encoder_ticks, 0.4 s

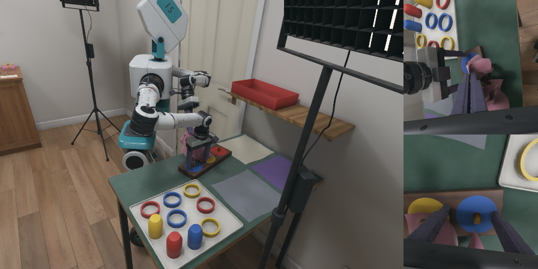R joints 99 93 -117 133 -98 76 99, 273 -353 43, -4 7 -100, -85 -53 0, 90. L joints 80 -15 -82 105 64 -75 -31, 237 -263 177, 7 -55 -83, -49 71 -51, 2. Torso joints 334. Base. Camera 148 -1281 723, 13 87 -48, 99 -10 8
3172,3103,719,3556,937,2916,3169,90,2962,1883,1112,3241,2781,1198,1697,2,334,0,0,2048

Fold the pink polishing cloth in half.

3154,3100,697,3535,923,2880,3164,90,2980,1878,1139,3229,2806,1177,1700,1,332,0,0,2048
